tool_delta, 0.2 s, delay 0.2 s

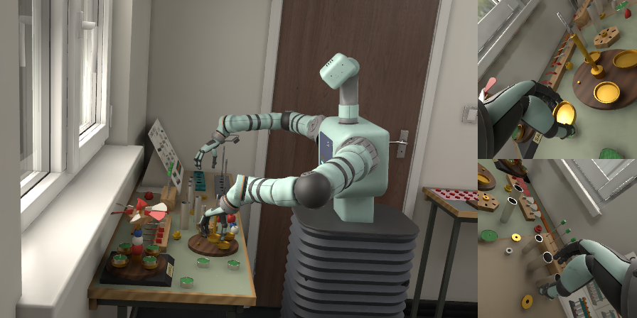R -89 527 2017, 0 100 1, -88 1 -48, 51, tips 13 8 105, 20 71 106, 6 71 105. L -27 599 1450, 0 100 0, 90 0 -43, 38, tips 12 -9 105, 20 -60 105, 6 -60 105. Base. Camera 689, 2 23 97, 100 -9 0

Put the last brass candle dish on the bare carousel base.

R500500500500500500501t500500500i500500500m500500500 L549433517500500500485t500485498i499508498m500507498 B500500500
